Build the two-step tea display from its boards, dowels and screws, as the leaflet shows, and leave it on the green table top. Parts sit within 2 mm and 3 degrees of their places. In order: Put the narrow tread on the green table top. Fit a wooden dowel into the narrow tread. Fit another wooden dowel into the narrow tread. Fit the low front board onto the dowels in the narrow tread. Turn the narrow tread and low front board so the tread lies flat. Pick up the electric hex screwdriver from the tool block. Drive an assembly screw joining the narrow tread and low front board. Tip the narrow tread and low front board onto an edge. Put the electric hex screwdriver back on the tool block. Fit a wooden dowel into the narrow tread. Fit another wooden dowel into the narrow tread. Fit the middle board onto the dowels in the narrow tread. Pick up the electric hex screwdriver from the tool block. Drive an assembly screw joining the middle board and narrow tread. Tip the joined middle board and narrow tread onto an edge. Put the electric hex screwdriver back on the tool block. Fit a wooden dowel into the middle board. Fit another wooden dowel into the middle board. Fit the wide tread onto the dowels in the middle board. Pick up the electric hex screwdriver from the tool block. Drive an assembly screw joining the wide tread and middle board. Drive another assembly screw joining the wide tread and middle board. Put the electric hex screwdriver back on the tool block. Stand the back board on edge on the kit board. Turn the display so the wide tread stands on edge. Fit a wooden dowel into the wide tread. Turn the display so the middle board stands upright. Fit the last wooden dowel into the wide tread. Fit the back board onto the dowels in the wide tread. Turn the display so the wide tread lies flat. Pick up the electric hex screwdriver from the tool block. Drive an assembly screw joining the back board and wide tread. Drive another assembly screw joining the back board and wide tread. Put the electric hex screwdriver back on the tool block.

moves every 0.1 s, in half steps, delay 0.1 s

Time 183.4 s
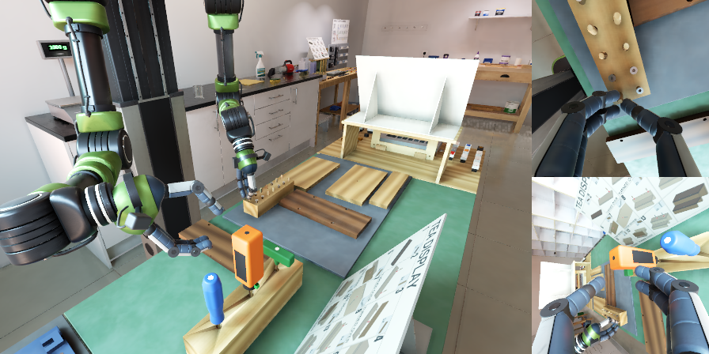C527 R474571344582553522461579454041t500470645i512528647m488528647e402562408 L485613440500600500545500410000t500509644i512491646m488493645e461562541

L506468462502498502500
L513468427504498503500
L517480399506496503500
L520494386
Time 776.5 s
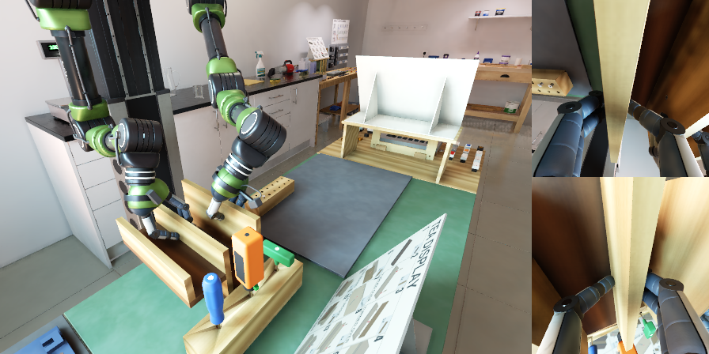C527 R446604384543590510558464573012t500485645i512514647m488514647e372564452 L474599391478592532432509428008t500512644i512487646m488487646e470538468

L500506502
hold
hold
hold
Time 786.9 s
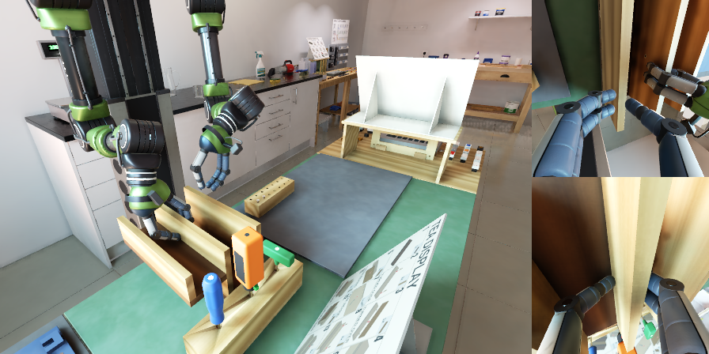C527 R447605384543590510558464573012t500485645i512514647m488515647e373564451 L463587408474593474434463435013t500515645i512485647m488485647e456563513

L591502419
L591500419
L591502421
L588504425
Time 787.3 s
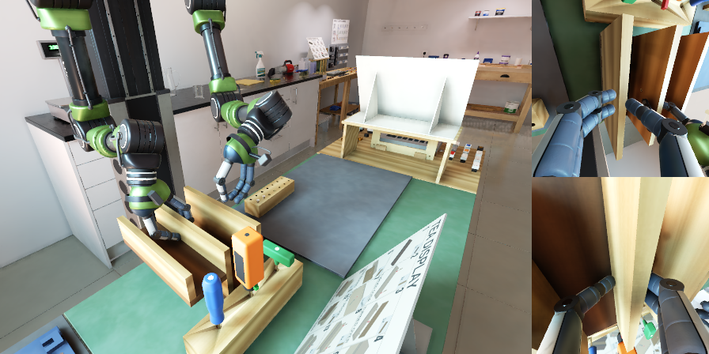C527 R447605384543590510558464573012t500485645i512514647m488515647e373564451 L482588391473593475434463435013t500516645i512485647m488486647e468555492

L577510431
L551520455
L523528481
L506532499
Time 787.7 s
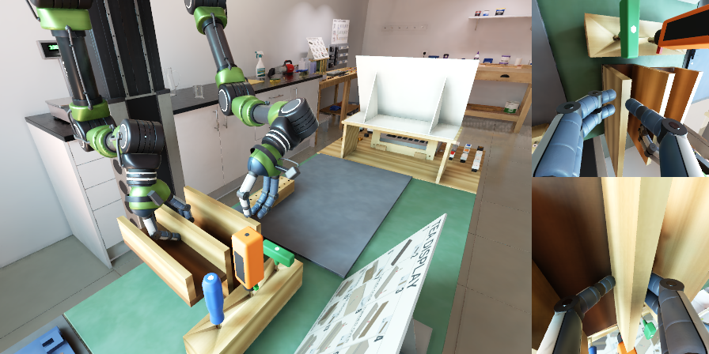C527 R447605384543590510558464573012t500485645i512514647m488515647e372564451 L492591381473593475434463435013t500516645i512485647m488486647e476547482

L502528502
L501532504
L501538504t500499501
L499546504
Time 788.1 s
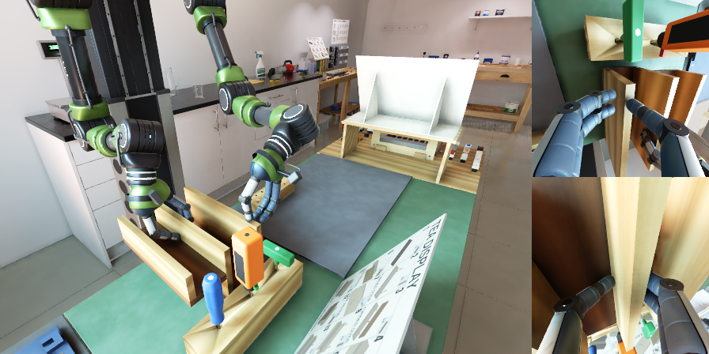C527 R447605384543590509558464574013t500485645i512514647m488515647e373564451 L493593381473592472434462435015t500517645i512485647m488486647e476547482

L499550506
L497550506t500497501
Lt500495501
hold
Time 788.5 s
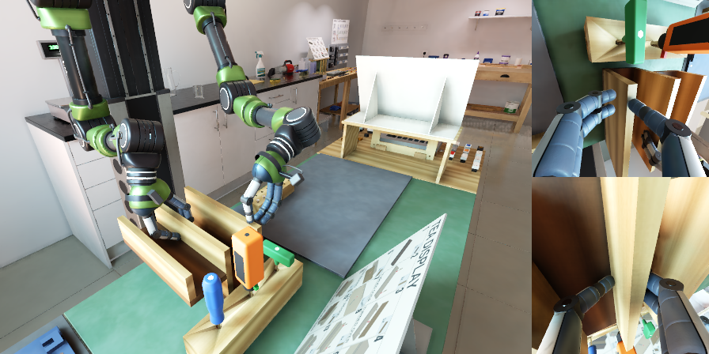C527 R447605384543590509558465574013t500484645i512514647m488514647e373564451 L494594381472591471434460436017t500520645i512485647m488486647e477547482

Lt500493501
Lt500491501
hold
Lt500490500
L491542503t500492499i500498500m500497500
L490520502
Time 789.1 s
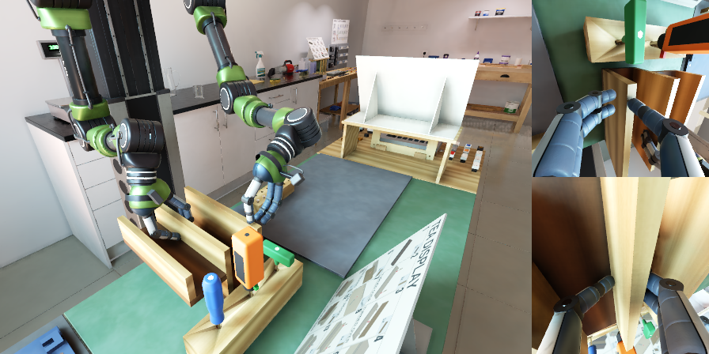C527 R447605384544590509558465574013t500484645i512514647m488514647e373564451 L494594381471591470435459437016t500519647i512485647m488485647e477547482

L486492502t500490499i500501500m500501500
L476468510t500490498i500501500m500502500
L462454526t500491498
L439458551t500500499
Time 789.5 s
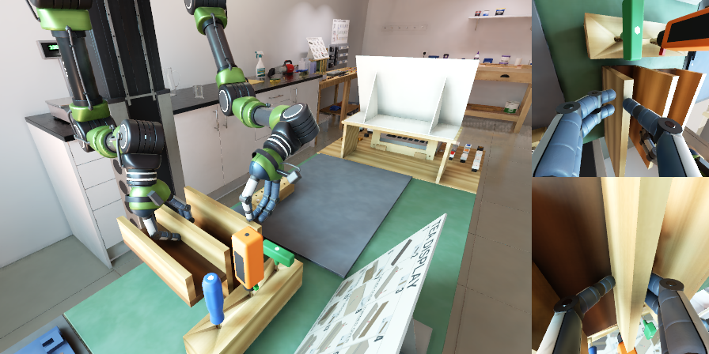C527 R447605383543590510558464573012t500485645i512514647m488515647e373565451 L492591382473593474434462435008t500510645i512485647m488485647e476548483

L418482574t500505500
L406498587t500506501
L403504588
L404506586t500502500
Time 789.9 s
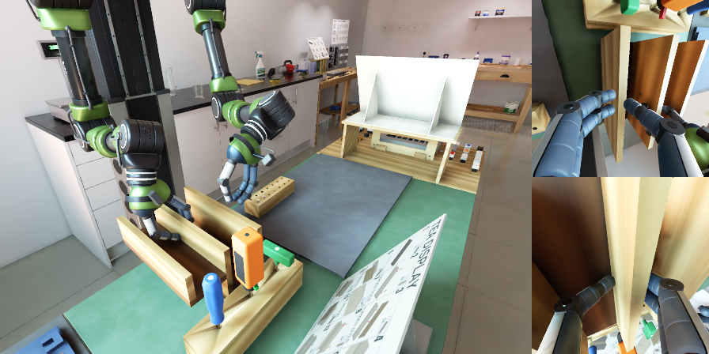C527 R447605384543590510558464573013t500485645i512514647m488515647e373564451 L478587395474593474434463435011t500514645i512485647m488486647e467556495

L404508586
L404506586t500501500
L408508583
L425518567
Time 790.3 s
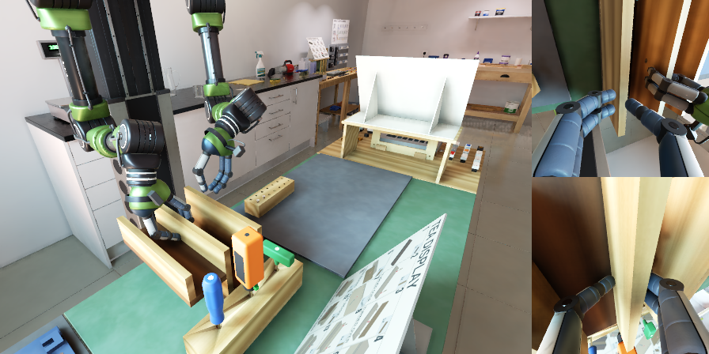C527 R447605384543590510558464573013t500485645i512514647m488515647e373564451 L460588410475593474434463435013t500515645i512485647m488486647e456563512

L448530549
L472534526
L490530513
L497528506
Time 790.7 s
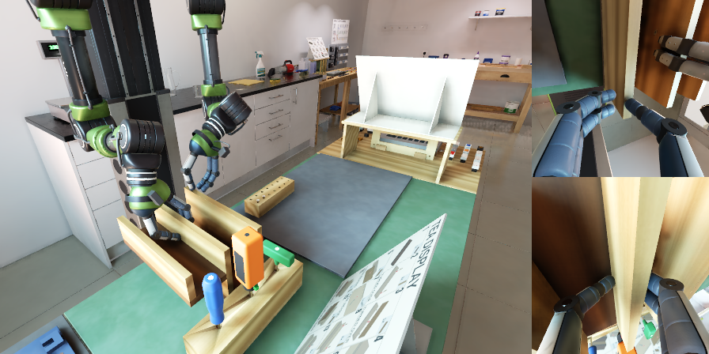C527 R447605384543590510558464573013t500485645i512514647m488515647e373564451 L452593418474593473434463435013t500515645i512485647m488486647e451565524

L499536506
L499544506
L499550506
L499550504t500497501
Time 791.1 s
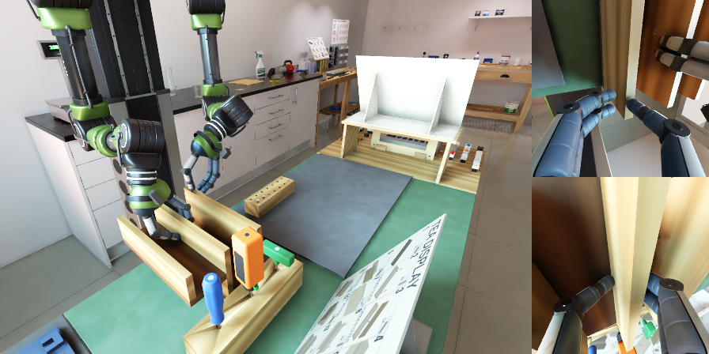C527 R447605384543590509558464574013t500484645i512514647m488514647e373564451 L452594418473592471434460436016t500518645i512485647m488486647e450565525

Ri500496498m500495498
R501502496 L499500496502500500500t500498502i500498500m500497500
L499500496502500498500t500497502
Li500498500
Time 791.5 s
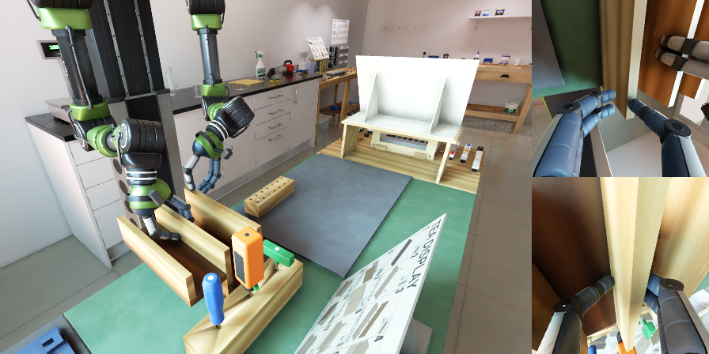C527 R447605384543590509558464574013t500485645i512514646m488515647e373565451 L452594418471591470435458436017t500518646i512484647m488484647e450565526

hold
hold
L498482498507500495500
L502464490509500493500t500498500i500501500
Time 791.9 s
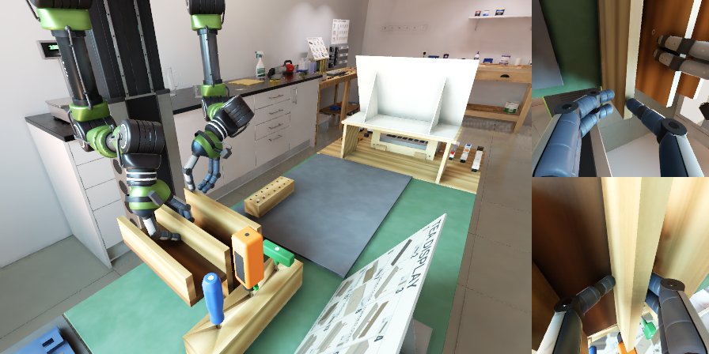C527 R447605384543590510558464573013t500485645i512515646m488515647e373564451 L452593418472591471435459436017t500517646i512483647m488483647e450565525

L528460464t500498499i500502500m500503500
L562476439t500499499
L587492420i500502500
L596500416
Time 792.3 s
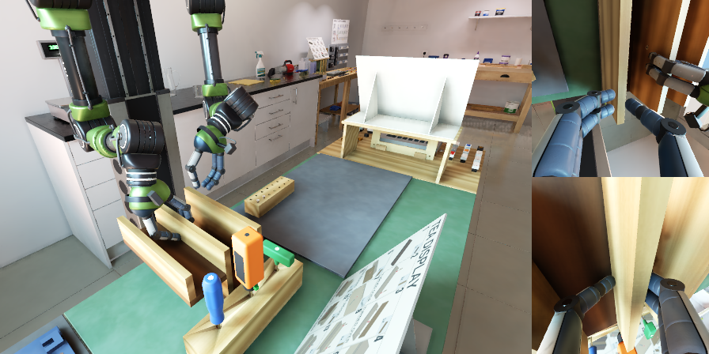C527 R447605383543590510558464573013t500485645i512515646m488515647e373564451 L461588409474593474434463435013t500515646i512485647m488485647e456563512

L598504414
L598504414
L598504414
L596506418
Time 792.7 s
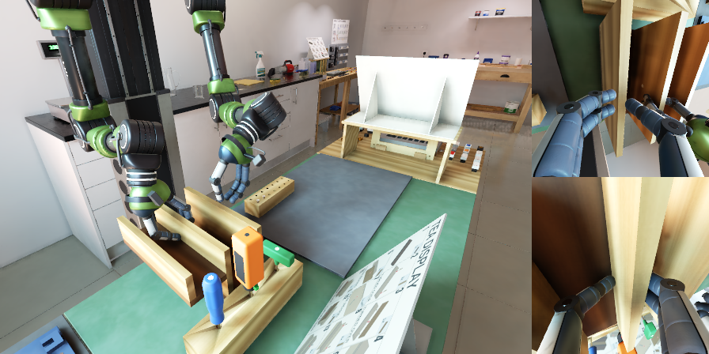C527 R447605383543590510558464573013t500485645i512515646m488515647e373564451 L479589393474593475434463435013t500515646i512486647m488486647e467556495

L584512428
L568520442500498498500
L542528466
L518530487
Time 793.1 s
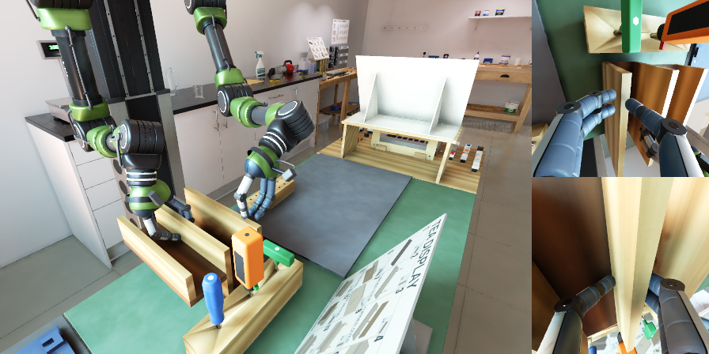C527 R447605383543590510558464573013t500485645i512515646m488515647e373564451 L491592382474593475434464434013t500515646i512486647m488486647e474549484

L504530501
L501532506
L501540506
R500500500 L501546506
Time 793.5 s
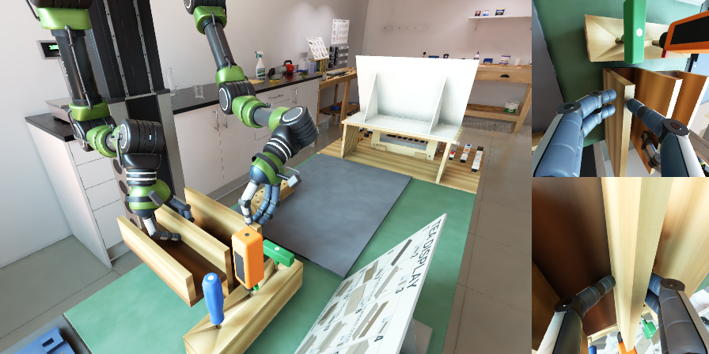C527 R447605384543590509558464574013t500485645i512515647m488515647e373564451 L493594381474593473434463435015t500518645i512486647m488486647e476547482

L499546506504500499500t500497501
Lt500496501
Lt500494501
hold
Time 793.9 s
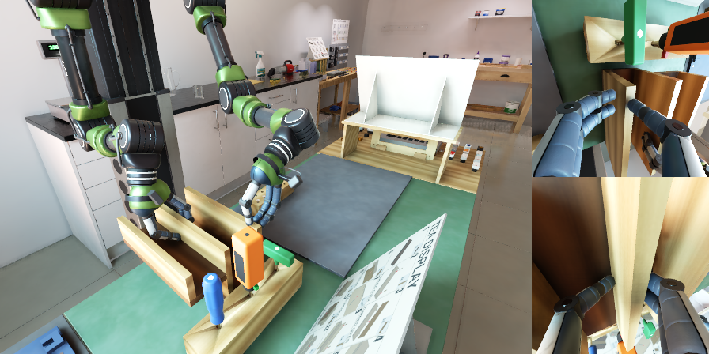C527 R447605384544590509558464574013t500485645i512514646m488515647e373564451 L493595381473592471434461436016t500519645i512486647m488486647e477546482

Lt500493501
L497544508t500493501
Lt500492501
Rt500503499i500496499m500495499 L497540506t500495501i500497500m500497500
Rt500501500i500499500m500498500 L495516503
Rt500499500i500501500m500501500 L493490503t500497501i500495500m500495500
Rt500498500i500502500m500502500 L500468510503502492500t500507501i500488500m500488500
